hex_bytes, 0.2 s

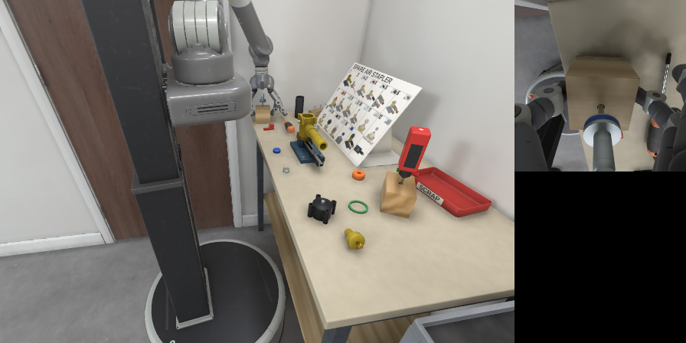R 21 426 1187, 3 100 0, 100 -3 1, 70, tips 0 -48 175, 30 95 176, 0 45 177, -30 104 173. Base. Camera 1295, -1 54 84, 100 1 0

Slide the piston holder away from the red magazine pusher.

8018007FB8008008007BA8007DD7FE8008947AF8008318078008677C1800800800
